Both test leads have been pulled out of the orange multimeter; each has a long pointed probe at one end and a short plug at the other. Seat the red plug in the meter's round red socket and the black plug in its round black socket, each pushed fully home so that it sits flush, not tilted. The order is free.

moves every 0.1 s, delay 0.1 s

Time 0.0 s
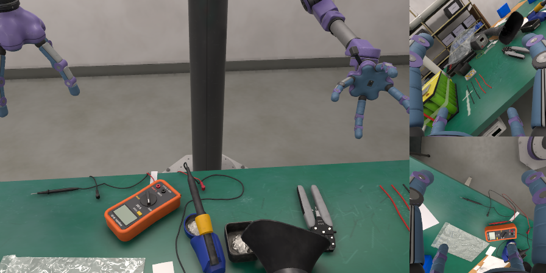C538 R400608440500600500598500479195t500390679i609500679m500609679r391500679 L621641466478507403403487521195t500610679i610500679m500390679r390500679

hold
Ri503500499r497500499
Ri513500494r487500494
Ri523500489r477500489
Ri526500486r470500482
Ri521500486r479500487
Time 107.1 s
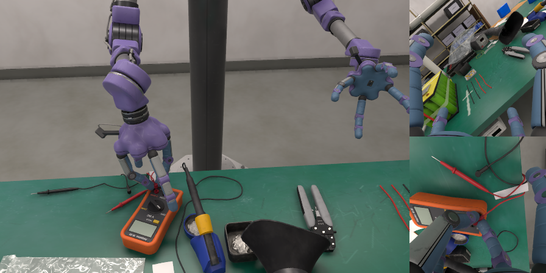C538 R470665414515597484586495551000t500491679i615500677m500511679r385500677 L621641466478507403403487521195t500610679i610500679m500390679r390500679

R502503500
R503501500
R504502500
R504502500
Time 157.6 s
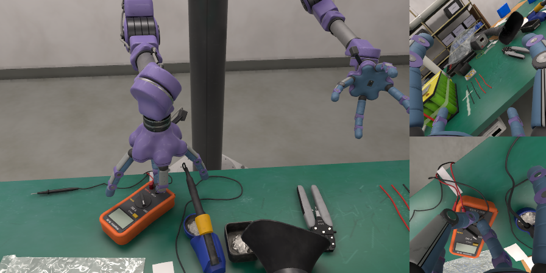C538 R474663412496600499529500404001t500490678i617500677m500511678r382500676 L621641466478507403403487521195t500610679i610500679m500390679r390500679

R500501500500500499500
hold
hold
R500501499
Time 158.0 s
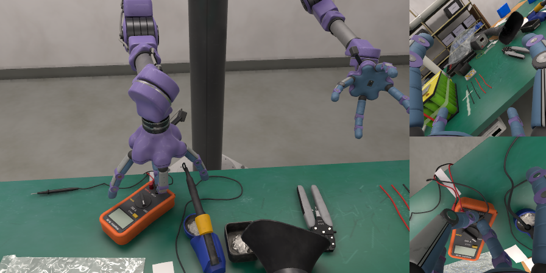C538 R474664412497600499529500404001t500490678i616500677m500511678r384500677 L621641466478507403403487521195t500610679i610500679m500390679r390500679

R499502499
R499502499
R499502500
hold
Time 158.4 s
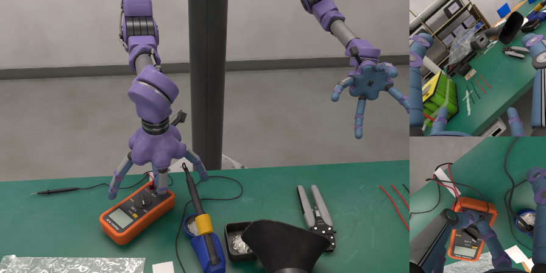C538 R474664411497600499529500404001t500490678i616500677m500510678r384500677 L621641466478507403403487521195t500610679i610500679m500390679r390500679

Rt500517490m501477485r501500500
Rt500519488m501474482
R499501500t500520486m501472480
hold
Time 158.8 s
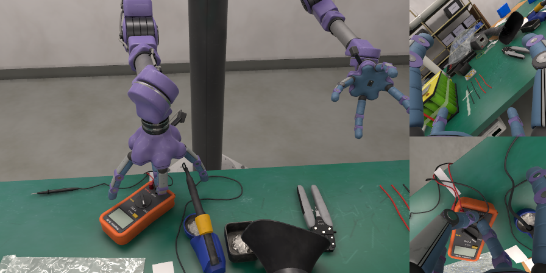C538 R474664411497600499529500404001t500490678i616500677m500511678r385500677 L621641466478507403403487521195t500610679i610500679m500390679r390500679

R499502499
hold
hold
hold
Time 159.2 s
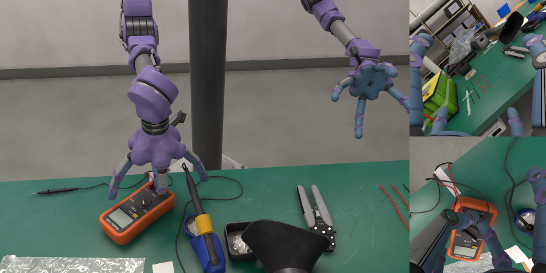C538 R474664411497600499529500404000t500490677i616500677m500511678r385500677 L621641466478507403403487521195t500610679i610500679m500390679r390500679

R498502500
hold
hold
hold
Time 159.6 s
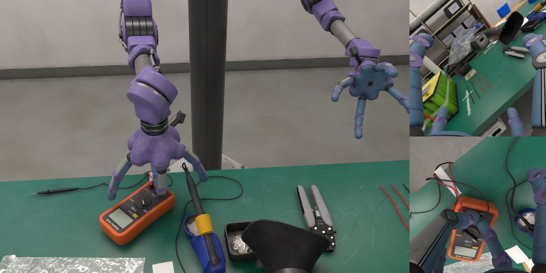C538 R473665411497600499529500404001t500491677i616500677m500511678r385500677 L621641466478507403403487521195t500610679i610500679m500390679r390500679

R501500500
hold
hold
hold
